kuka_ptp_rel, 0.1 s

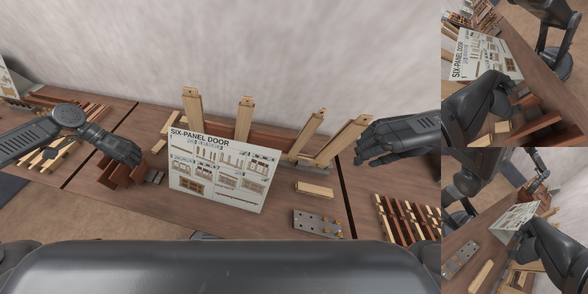R joints 64 105 -51 123 -43 82 115, 232 -348 368, 0 0 -100, 7 100 0, 11, tips 15 29 124, 15 65 125, 6 44 74, -10 40 66, -21 39 59. L joints 52 77 -62 103 111 -79 -85, 334 354 177, 2 10 -99, 25 96 11, 30, tips 15 -24 124, 21 -69 125, 4 -70 125, -12 -70 121, -27 -72 109. Torso joints 392. Base. Head 0 55. Camera 62 0 674, 57 0 -82, 0 -100 0

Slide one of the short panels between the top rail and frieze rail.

L: PTP_REL {A1 0.56, A2 -0.54, A3 -2.91, A4 -0.99, A5 -0.25, A6 2.02, A7 -1.23}
L: GRIP(30.3)
